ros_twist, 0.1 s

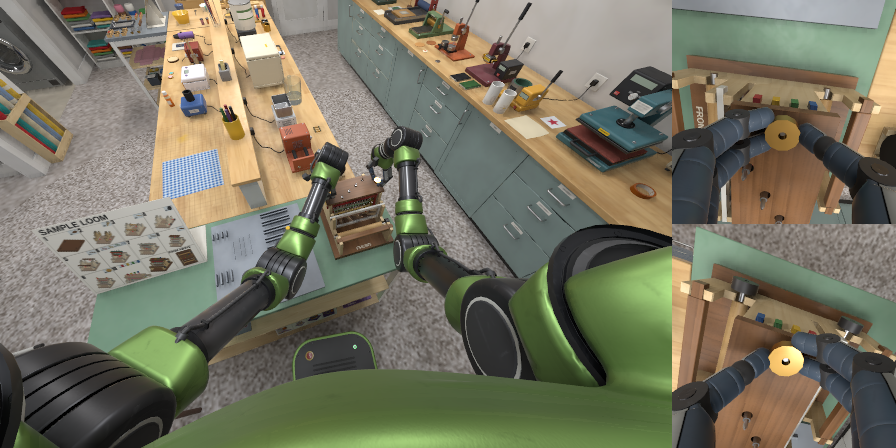R 688 -283 220, -2 0 -100, -83 -55 2, 17, tips 0 -18 144, 12 15 146, -12 17 146. L 658 -73 221, -2 1 -100, 98 17 -2, 17, tips 0 18 145, 12 -16 146, -12 -16 146. Base. Camera 104 -14 899, 51 -9 -85, -17 -99 0

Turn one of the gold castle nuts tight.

right_twist: {linear: {x: -0.005, y: -0.001, z: 0.002}, angular: {x: -0.04, y: 0.02, z: 0.32}}
right_gripper: {position: 0.004}
right_thumb: {thumb_x: 0.000, thumb_y: -0.051, thumb_z: 0.011}
right_index: {index_x: 0.000, index_y: 0.041, index_z: 0.011}
right_middle: {middle_x: 0.000, middle_y: 0.051, middle_z: 0.011}
left_twist: {linear: {x: 0.000, y: 0.000, z: 0.000}, angular: {x: -0.06, y: -0.04, z: 0.32}}
left_gripper: {position: 0.017}
left_thumb: {thumb_x: 0.000, thumb_y: 0.033, thumb_z: 0.012}
left_index: {index_x: 0.000, index_y: -0.031, index_z: 0.010}
left_middle: {middle_x: 0.000, middle_y: -0.030, middle_z: 0.010}
cmd_vel: {linear: {x: 0.000, y: 0.000}, angular: {z: 0.00}}
